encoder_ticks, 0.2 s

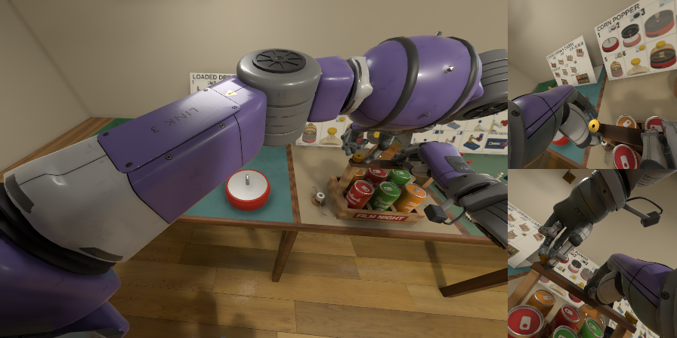R joints 77 51 -53 108 -165 28 -129, 644 -134 189, 63 28 -72, 66 30 69, 0, tips 16 51 121, 25 55 126, 6 54 126, -10 42 59. L joints 127 -8 -94 53 67 -108 117, 607 -33 203, 0 -2 -100, -48 -88 1, 30, tips 15 -24 125, 24 -68 126, 7 -70 125, -10 -41 66. Torso joints 378. Base. Head 29 44. Camera 172 40 481, 63 35 -69, 49 -87 0
2926,2633,1448,3276,175,2368,575,0,16,51,121,25,55,126,6,54,126,-10,42,59,3496,1962,974,2656,2808,821,3383,30,15,-24,125,24,-68,126,7,-70,125,-10,-41,66,378,0,0,2048,2378,2548

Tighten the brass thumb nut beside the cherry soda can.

2925,2625,1436,3260,179,2367,570,0,16,49,122,24,50,125,6,48,124,-10,42,59,3482,1870,979,2459,2812,775,3413,20,15,-29,125,24,-61,126,7,-65,125,-10,-41,65,377,0,0,2048,2378,2548
